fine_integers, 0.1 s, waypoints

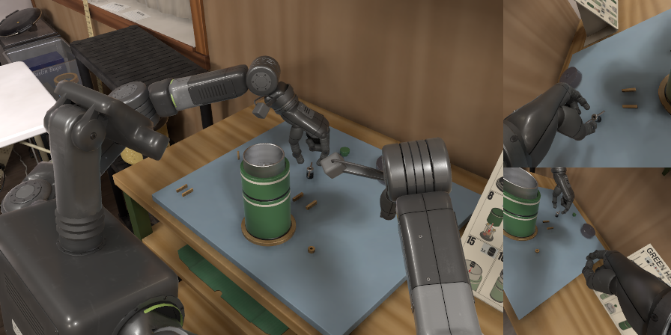R 450 -280 184, -1 0 -100, 88 47 -1, 0, tips 33 78 95, 29 110 122, 5 40 64, -10 38 59, -22 37 54. L 622 54 70, 0 0 -100, -54 84 0, 15, tips 15 -26 124, 15 -68 125, 6 -43 75, -10 -40 66, -21 -39 60. Base. Camera -84 -587 745, 52 62 -59, 74 -67 -6
45047,-27991,18405,-16081,-26867,15,0,3253,7761,9479,2851,10973,12156,506,4020,6419,-979,3775,5876,-2192,3736,5423,62231,5413,6951,-8796,30148,44,1515,1483,-2553,12429,1514,-6794,12528,650,-4343,7451,-977,-4029,6586,-2128,-3916,6006,0,0,0

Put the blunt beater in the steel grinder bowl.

45026,-28003,18408,-16079,-26866,16,0,3287,7870,9398,2840,10934,12136,495,4035,6499,-986,3714,5904,-2159,3757,5463,62282,5523,5310,-8797,30148,45,1455,1447,-2610,12454,1491,-6828,12530,639,-4302,7321,-978,-4032,6562,-2105,-3920,6019,-17,-7,-6
